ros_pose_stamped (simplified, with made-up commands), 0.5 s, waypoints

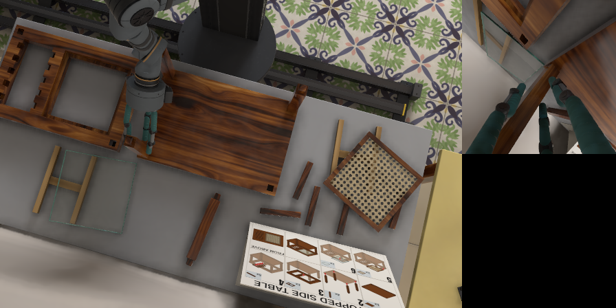R 594 -82 113, 71 0 -70, -70 0 -71, 56. Base. Camera 735 231 1350, -15 -4 -99, -28 96 0
pose: {position: {x: 0.5940, y: -0.0819, z: 0.1125}, orientation: {x: -0.653, y: 0.652, z: -0.274, w: 0.271}}
gripper: {position: 0.0563}
base: {forward: 0.0000, left: 0.0000, turn_left: 0.000}

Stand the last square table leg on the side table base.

pose: {position: {x: 0.5421, y: -0.0762, z: 0.1703}, orientation: {x: -0.677, y: 0.629, z: -0.281, w: 0.260}}
